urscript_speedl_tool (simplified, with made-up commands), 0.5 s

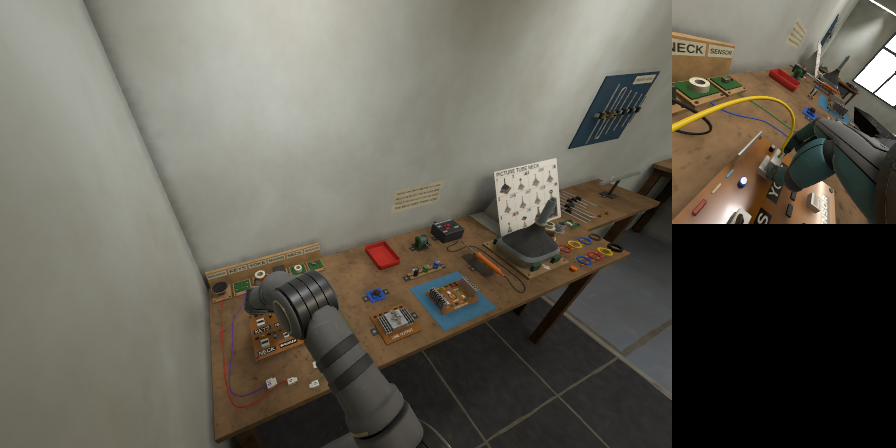R -122 741 551, -5 96 27, 91 -7 41, 7, tips 14 26 104, 14 55 105, 5 38 52. Base. Camera 1544, 0 59 81, 100 0 0

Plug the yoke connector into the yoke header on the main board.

speedl(in_tool([0.003, -0.002, 0.008, 0.01, -0.18, -0.01]), a=5)
rq_move(255)
set_thumb([0.003, 0.003, -0.002])
set_index([0.000, 0.000, 0.000])
set_middle([0.000, 0.000, 0.000])
set_base([0.000, 0.000, 0.000])
